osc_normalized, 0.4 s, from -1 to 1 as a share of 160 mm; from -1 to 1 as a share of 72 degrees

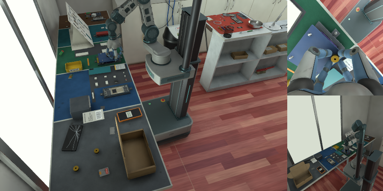R 378 -170 53, 0 1 -100, 5 100 1, 33, tips 0 -26 157, 25 0 158, 0 26 157, -26 0 157. Base. Camera 587 1128 933, -23 -66 -71, -95 33 0

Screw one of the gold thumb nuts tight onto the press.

[0.000, 0.003, -0.001, 0.000, -0.003, 0.717, 0.59, 0.000, 0.000, 0.000, 0.000, 0.000, 0.000, 0.000, 0.000, 0.000, 0.000, 0.000, 0.000, 0.000, 0.000, 0.000]
